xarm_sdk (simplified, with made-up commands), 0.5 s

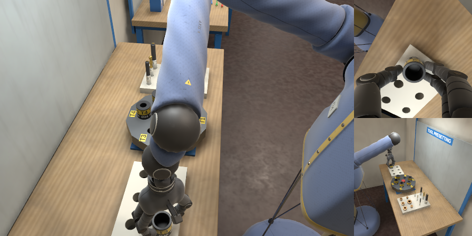R 515 316 88, 2 1 -100, 71 71 2, 49, tips 0 -37 176, 15 35 178, -15 35 179. Base. Camera 360 629 805, 25 -67 -70, -94 -34 0
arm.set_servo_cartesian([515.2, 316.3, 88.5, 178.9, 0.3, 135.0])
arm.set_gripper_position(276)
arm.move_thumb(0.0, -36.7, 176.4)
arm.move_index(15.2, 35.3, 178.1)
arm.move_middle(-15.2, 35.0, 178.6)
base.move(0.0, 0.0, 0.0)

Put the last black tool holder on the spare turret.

arm.set_servo_cartesian([515.4, 315.7, 93.6, 178.9, 0.3, 135.0])
arm.set_gripper_position(158)
arm.move_thumb(0.0, -9.8, 168.0)
arm.move_index(15.2, 13.7, 171.9)
arm.move_middle(-15.2, 11.6, 172.1)
